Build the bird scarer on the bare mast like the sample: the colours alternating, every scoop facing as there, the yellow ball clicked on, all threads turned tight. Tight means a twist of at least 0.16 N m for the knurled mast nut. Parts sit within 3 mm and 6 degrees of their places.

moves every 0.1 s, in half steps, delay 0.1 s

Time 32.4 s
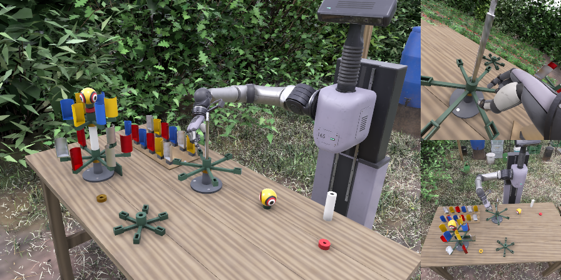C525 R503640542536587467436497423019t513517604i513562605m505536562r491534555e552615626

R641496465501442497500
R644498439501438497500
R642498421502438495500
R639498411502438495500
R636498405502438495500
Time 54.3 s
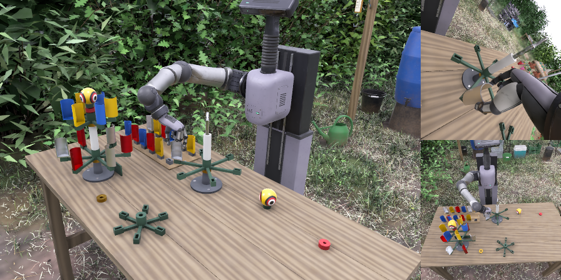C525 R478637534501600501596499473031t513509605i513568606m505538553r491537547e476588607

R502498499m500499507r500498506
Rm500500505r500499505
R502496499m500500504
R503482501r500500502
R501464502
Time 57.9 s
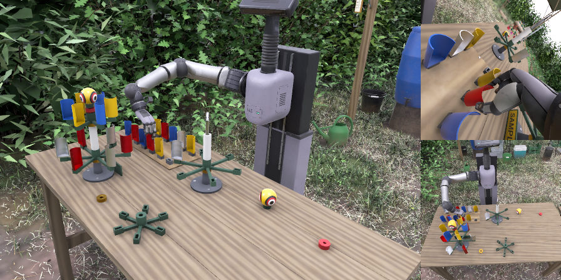C525 R444653589500600500567500426026t513511604i513562605m505536562r491534555e471595660

R502460499t501514498i501487498m500500497
R504430498t501514498m500500497r500500498
R504402500i501486497r500500498
R508380498500504500500t501514498m500500497r500500498
R512372497500508500500r500500498e508474507
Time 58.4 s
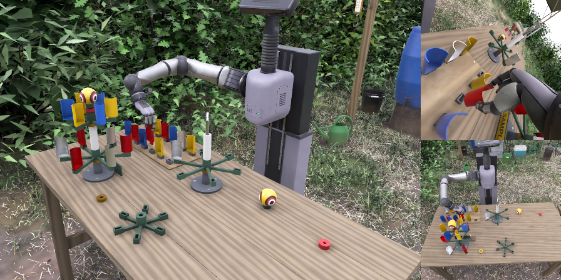C525 R444641589500600500567500426024t513512604i513561605m505536557r491534551e472592661

R522398494500512500500t501515498m500500497r500501498e511478513
R531434490500514500500r500501498e510488517
R555472476500520500500e512494525
R581492456500528500500m500501499r500501498e510502526
R607502437500534500500
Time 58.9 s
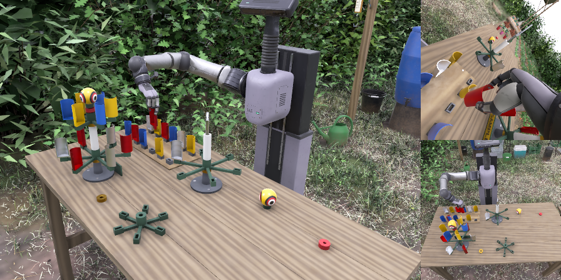C525 R450624586500600500559500419024t513512604i513561605m505536554r491535548e474588664

R623502423500540500500
R631500417500542500500
R635498412499544498500
R635500412499540498500e499450456
R632504414499536498500e501438437
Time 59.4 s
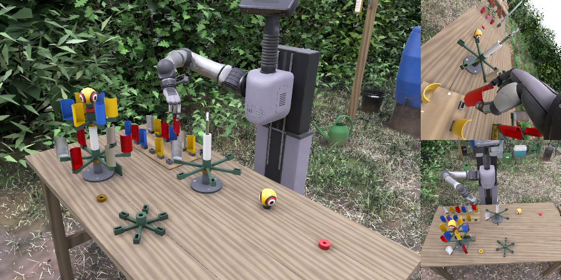C525 R476625570500600501532501405025t513512604i513561605m505537553r491536547e476584665

R617514426497524499500e502440430
R595522439e505448431
R563524461e503468447
R536524478500500500500e500486467
R515516490
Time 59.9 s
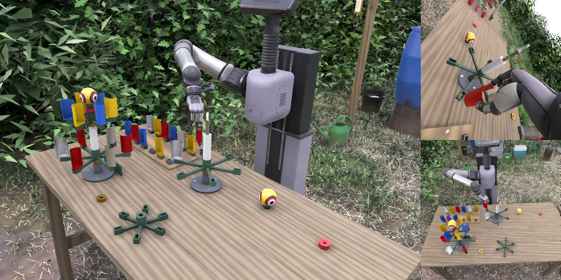C525 R497628556500600500519500402025t513512604i513561605m505537553r491536547e476572651

hold
hold
hold
R505506496502496499500
R505514493504494498500
R505526493504494500500
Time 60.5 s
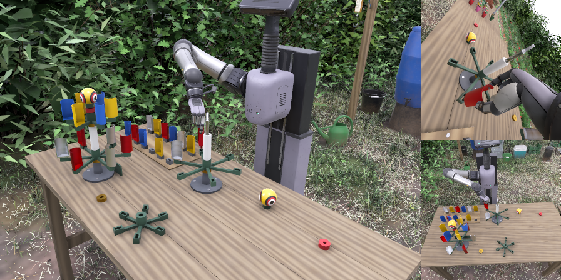C525 R498630556500600500520500402025t513512604i513561605m505537553r491536547e476572649

R504532494
R503532496
R502526499502498499500
R491516495500486500500
R476506492500474500500
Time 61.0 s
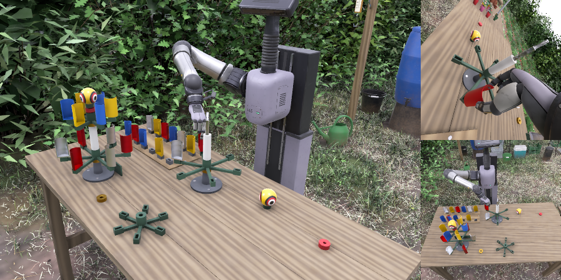C525 R499636555500600502523502403025t513512604i513561605m505537553r491536547e475573646

R461500483500458500500
R451500477500446500500
R446500466500434500500
R446500457500426500500
R449498449500422500500
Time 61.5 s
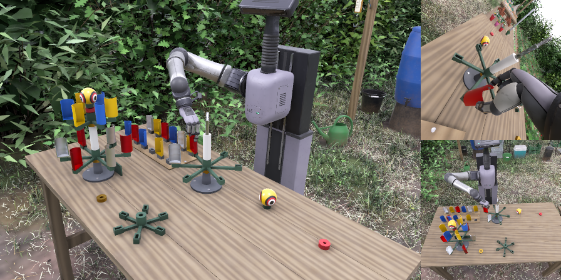C525 R491637551500600503551503414025t513512604i513561605m505537553r491536547e471581642

R453498445500422500500e498542394
R461498441498426501500
R469500444498432501500t500511499i501489498m500500499
R478500451498442501500t500504500i500496500m500500499
R487498460498454501500t500499500i500501500m500500501
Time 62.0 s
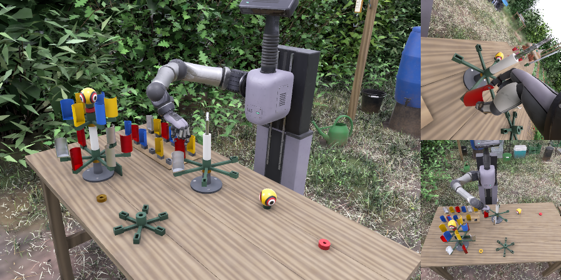C525 R480637540499600502589502455025t513512604i513561605m505537553r491536547e471589619

R494498474500472500500t500498500i500502500m500500501
Rt500497500i500503500
Rt500496500i500504500
R500498500499500503500t500494500i500508500m500499504r500499504
Rt500498500m500500505r500498505
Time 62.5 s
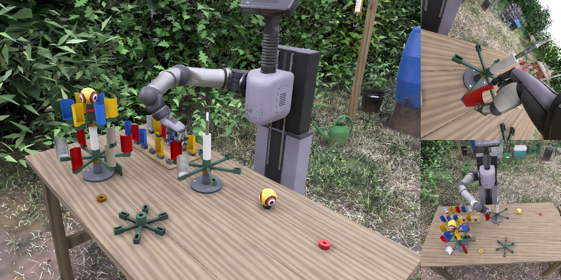C525 R478637534499600502597501474030t513508604i512565605m505537554r491536547e475592607

Rm500500505r500498506
R503496501m500500505r500499505
R503480501t500501500
R504464503m500500503r500500502
R504454513
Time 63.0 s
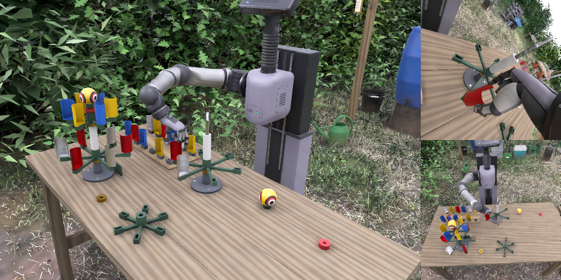C525 R478637534498600501597502474035t513506604i512571605m505537561r491534554e475591608

R506456530r500500501
R509468569500508500500
R511482606500516500500e464488628
R512498639499528498500
R510508653499536498500
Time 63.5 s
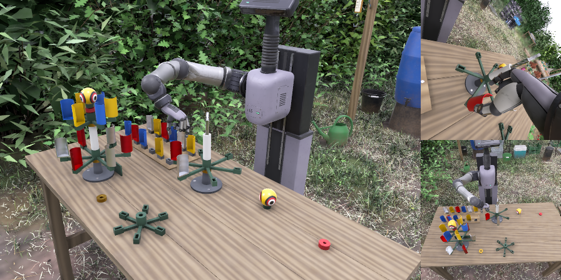C525 R479629544498600501596503471035t513506604i512571605m505537562r491534555e472586620

R505520658499542498500
R500530656499542498500
R492540653499542498500
R488546646501542497500
R488552626501538497500
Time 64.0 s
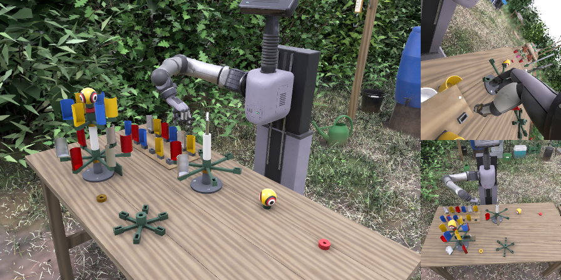C525 R479634577499600500583501444035t513506604i512571605m505537562r491534555e472591660

R490554598501532497500
R495548563500522500500
R498536532500514500500
R499520512
R501508502
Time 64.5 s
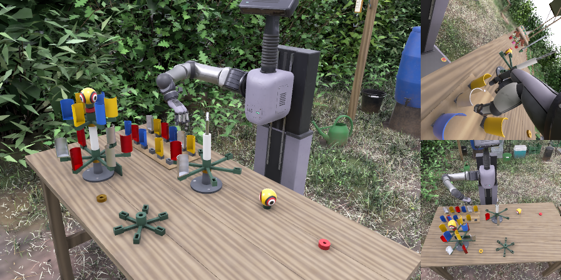C525 R477644597500600500569500427035t513506604i512571605m505537562r491534555e482602682

hold
R502500499
hold
R502502499
R499510498
R499520498500502500500
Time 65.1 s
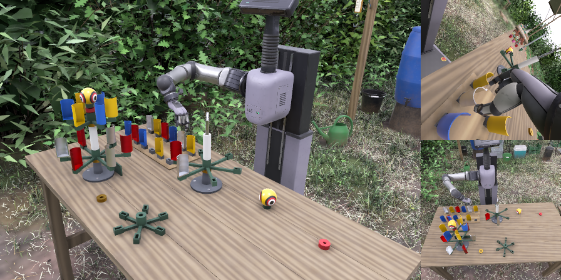C525 R477646598500600500568500427035t513506604i512571605m505537562r491534555e483603682

R499532498
R501536497t500504500i500496500
R502532499t500505500
R502522499t500505500i500495500
R502512499t500504500i500495500
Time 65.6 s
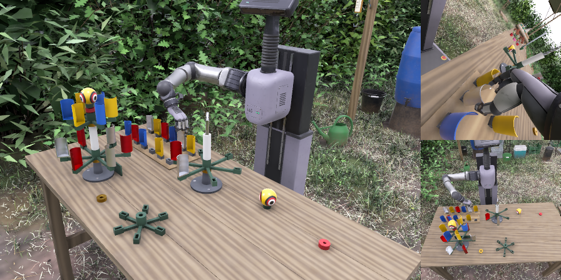C525 R477652598500600500567500426030t513510604i512568605m505537562r491534555e483603682

Rt500504500i500495500
Rt500504500i500495500
Rt500501500i501498500
Rt500506499i501493499m500500499r500500499
R502498499t500511499i501488498m500500497r500500497
R502484499t501514498i502486497
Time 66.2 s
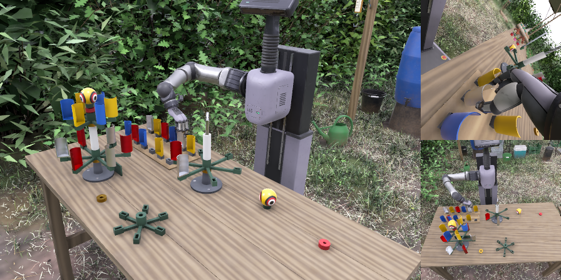C525 R477653598500600500567500426026t513512605i513564606m505537562r491534555e483604682

R502466499t501514498m500500497
R501438497t501516497i502485497m500500497r500500498
R501416497r500500498
R502394495500508500500m500500497r500500498
R504386489502516499500
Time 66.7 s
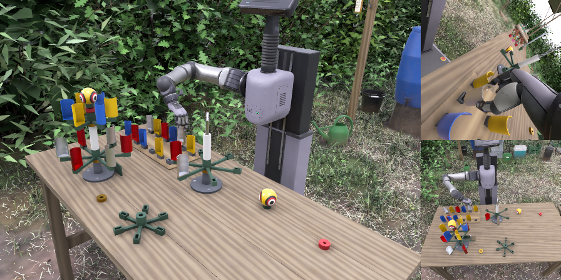C525 R477645598500600500567500426024t513514604i513563605m505537557r491534552e483603682

R508402480502520499500i501485497m500500498r500500498
R513430467500520500500m500500498
R527460440500522500500
R541480414500528500500t502515498m500501498r500501498e471472454
R555490389500532500500e463460433
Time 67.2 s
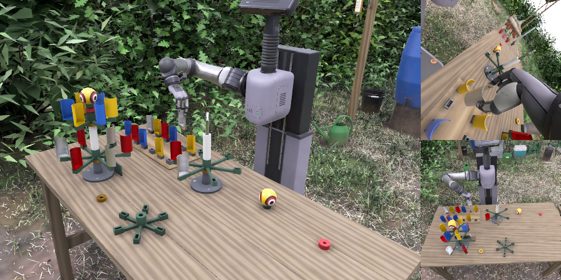C525 R478626592500600500557500418024t513514604i513563605m505537554r492534549e481598679

R564496376500536500500
R569500371498536501500
R568504374497536499500t501515497r500501499
R559514392497532499500
R546520416497526499500
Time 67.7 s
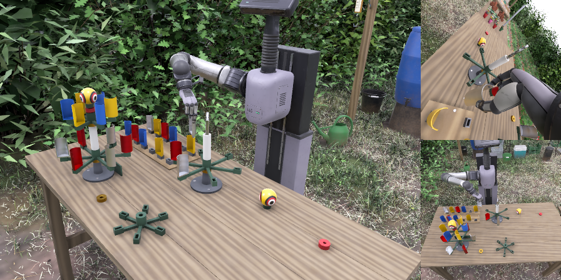C525 R491625567500600501534501406024t514514605i513563605m505538553r491535547e473587661

R529524446498516501500
R517522472
R508516489
hold
hold
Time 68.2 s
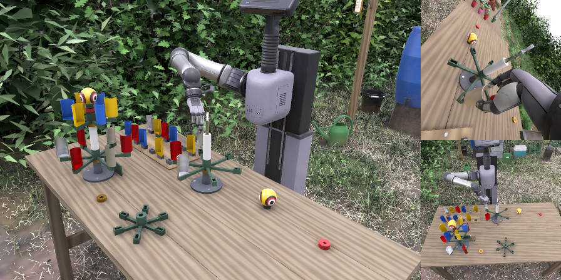C525 R497630555500600500523500403024t514514605i513563605m505538553r491536547e472581649

R502500499
hold
R502500499
R502508499502498499500e496510497
R504516498502496499500
R504526498
R503530496
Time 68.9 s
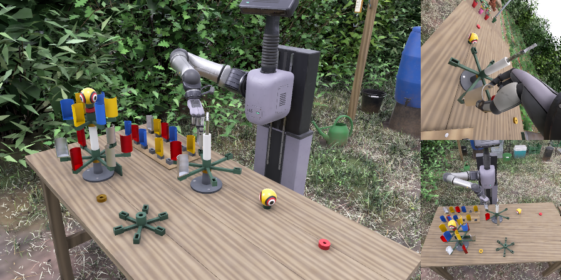C525 R498631555501600501524501403024t514514605i513563605m505538553r491536547e471582649

R504528498
R501522497500496500500
R486512494501482502500
R470506488501466502500
R453502476501446502500
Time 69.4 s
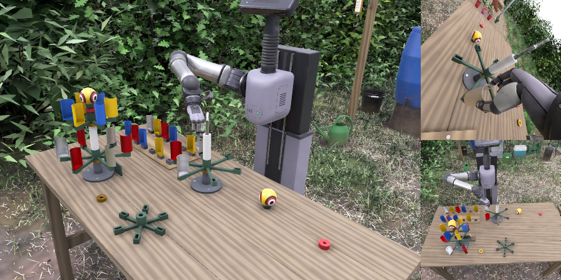C525 R497637555500600501528501404024t514514604i513563605m505538553r491536547e471584648

R441500466500432500500e486536449
R436500451500420500500e488538419
R438500441500412500500e494538392
R448498434500412500500e505530369
R458498431500416500500t501511498i501488498e520524362
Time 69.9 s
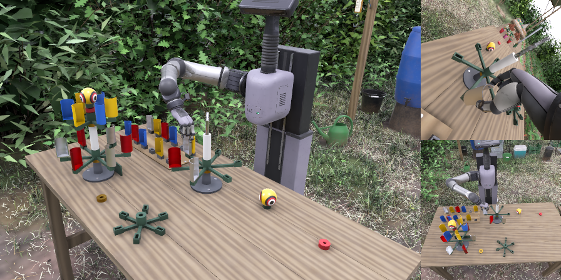C525 R485637547499600502570502429024t514514604i513563605m505538553r491536547e468591635

R470498439497428499500t500504500i500496500
R480498450498442501500t500499500i500501500
R489498468498464501500t500498500i500502500
R497498484t500497500i500503500
Rt500496500i500504500
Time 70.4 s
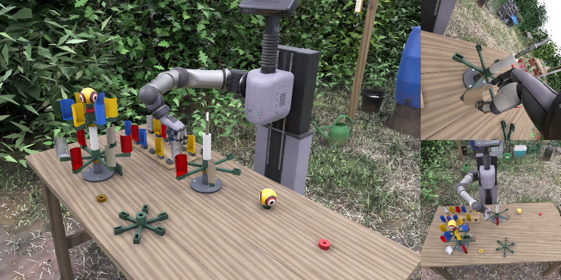C525 R478637535500600501596501472027t514512605i513565605m505538553r491536547e473595609

Rt499494500i500506500m500499504r500499504
Rt499496500i500505500m500500505
Rm500500505r500499504
Rm500500505r500499505
Rm500499504
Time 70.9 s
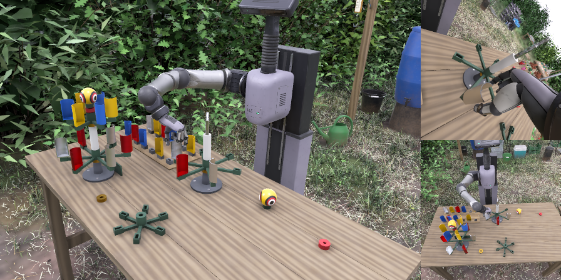C525 R478637534499600501596501474035t513506605i513571606m505538557r492535550e474595608

R503490501m500499503r500500504
R503474501r500500502
R501458506m500500501
R499452516
R496454542
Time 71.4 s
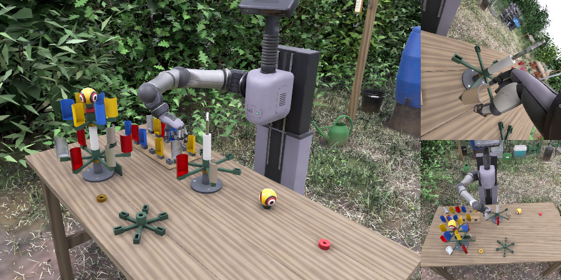C525 R478634535499600501596501474035t513506605i513572606m505536562r492534555e474593608

R489462583
R481474618500504500500e465496621
R475490641500510500500
R469504648500520500500
R466516650500528500500
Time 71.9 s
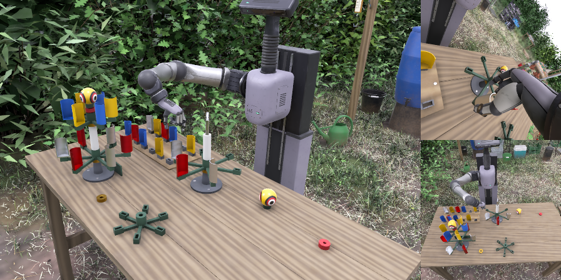C525 R474627552499600500596501471035t513506605i513572606m505537562r492534555e469591627

R464522651502534499500
R463526649502536499500
R460530646502538499500
R459532644500538500500
R459536644500538500500
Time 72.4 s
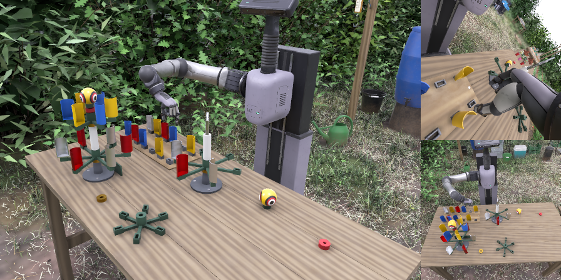C525 R466632585499600500586501449035t513506605i513572606m505537562r492534555e472595662

R460540643500536500500
R462542634502532499500
R470542612502526499500
R477540582502518499500
R486534549
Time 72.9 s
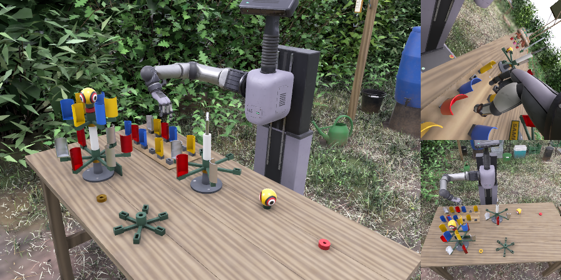C525 R457640615500600500570500429035t513506605i513572606m505537562r492534555e485604685

R492526524
hold
hold
hold
R502498499
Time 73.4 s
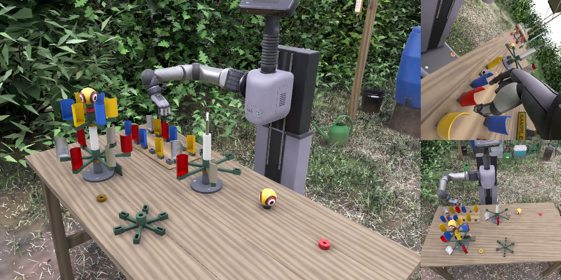C525 R455646621500600501567501426035t513506605i513572606m505537562r492534555e489606688

hold
R502502499
R501512497
R501526497498498501500
R501534497
R502536499t500505500i500496500
R502528499
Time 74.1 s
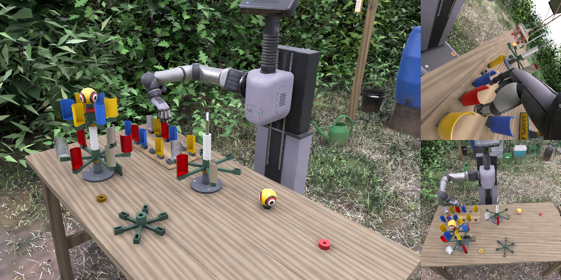C525 R455650621499600500568500427035t513506605i513572606m505537562r492534555e489606688

R500518500i500496500
Rt500504500i500495500
Rt500504500i500495500
Rt500504500i500495500
Rt499500500i500499500
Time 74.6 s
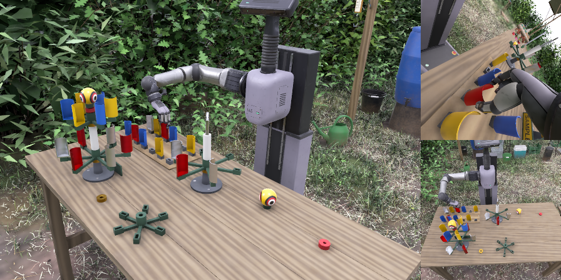C525 R455653621499600500568500427026t513512605i513565606m505537562r492534555e489607689

Rt500505499i501494499r500500499
R501492497t500511499i501488498m500500497r500500497
R501478497t501515498i501485497
R503454496
R503428496t501516497i502485497m500500497r500500498
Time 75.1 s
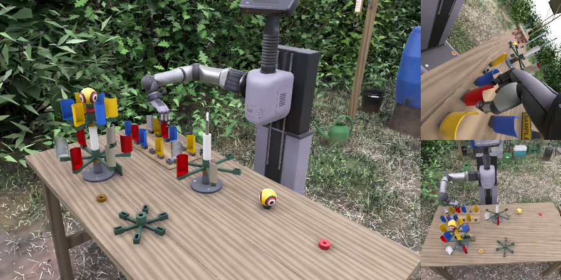C525 R455651621500600500568500427024t513513605i512563605m505537560r492534553e489607688

R504402494500504500500r500500498
R506378486500510500500m500500497r500500498
R513372472500516500500m500500497r500500498
R523382451500522500500
R532412429502524499500i501484497m500500498r500501498
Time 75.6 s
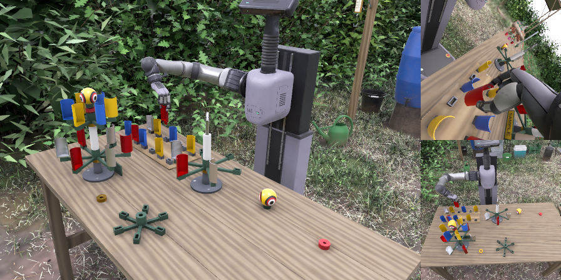C525 R456629618499600500563500422023t513514604i513563605m505537555r492534550e487605687

R543454406499526498500
R553488388499528498500m500501498r500501498
R563508378499530498500
R573514376500530500500
R582514376498530501500e467482449
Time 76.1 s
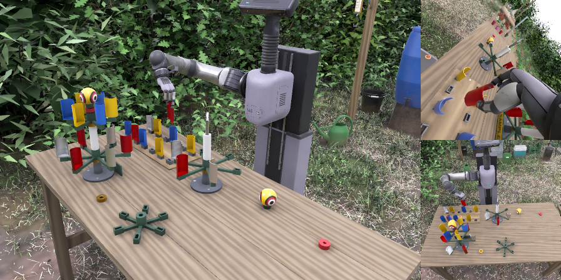C525 R466621597500600500546500411024t513514604i512563605m505538553r492535548e482600681

R588512378498530501500r500501499e464480440
R594510381497532499500e462480432
R595510383497530499500e463470418
R598512386497524499500
R591516394498516501500
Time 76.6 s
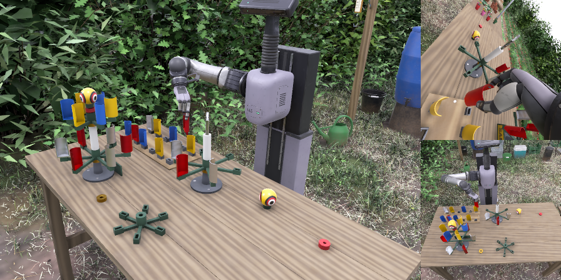C525 R485624571500600500525500403024t513514604i512563605m505538553r492536547e474595668

R577522412
R555526435498504501500
R535526461
R518520482
R508512494
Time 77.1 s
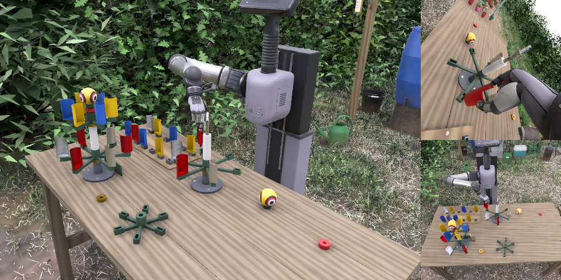C525 R498629556500600500519500402024t513514604i512563605m505538553r492536547e470588650

hold
hold
hold
R504508498502498499500
R504516498504496498500
R504526498505496497500
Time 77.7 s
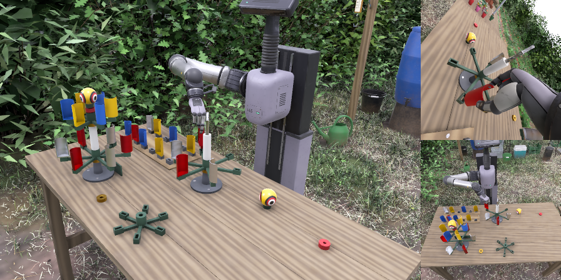C525 R499630556500600500520500402024t513514604i512563605m505538553r492536547e470589649

R502530499
R502530499
R499524498500496500500
R491514495498486501500e496520497
R478504491500474500500
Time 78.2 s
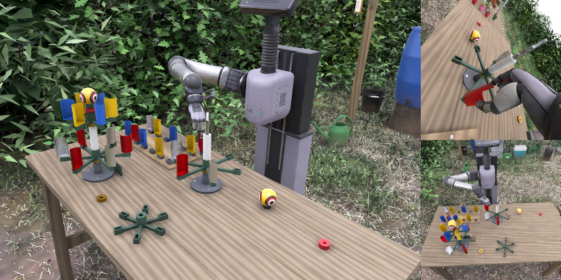C525 R499636556501600502522502402024t513514604i512563605m505538553r492536547e469590648

R461500483501458502500
R450500475501444502500
R446500466500434500500
R444500458500426500500
R447498450500422500500e499524405
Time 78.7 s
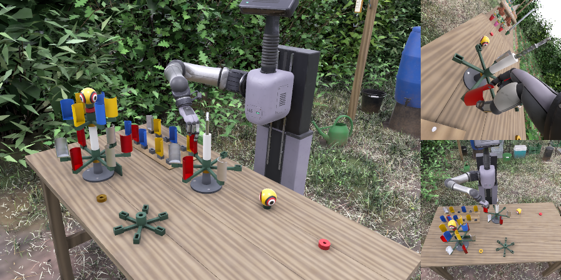C525 R490637552500600503551502414024t513514604i512563605m505538553r492536547e468594643

R451498444498422501500
R460498440498426501500
R467498441498432501500t501511498i502488498
R477498449498442501500t500504500i501496500
R484498459500454500500t500499500i500501500
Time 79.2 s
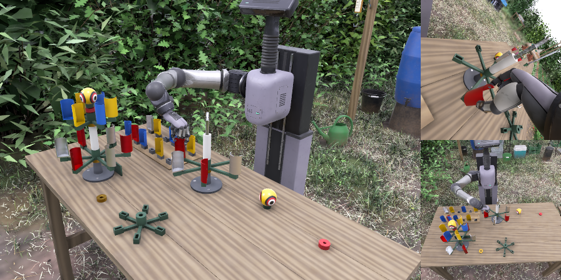C525 R480637540499600502589501454024t513514604i512563605m505538553r492536547e470598620

R492500475501472502500t500498500i499502500
Rt500497500i499503500
Rt500496500i500504500
Rt500494500i500507500m500499504r500499504
R503498501498500501500t500496500i501506500m500500505r500498505
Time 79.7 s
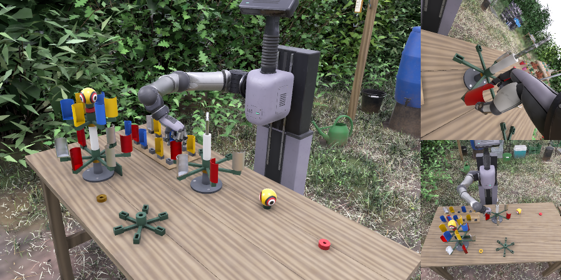C525 R478637535499600502597502474029t513510605i512567606m505538553r492536547e474598608

Rm500500505r500498507
Rm500500505
R502498499m500500504r500500504
R502496499m500499504
R502480499
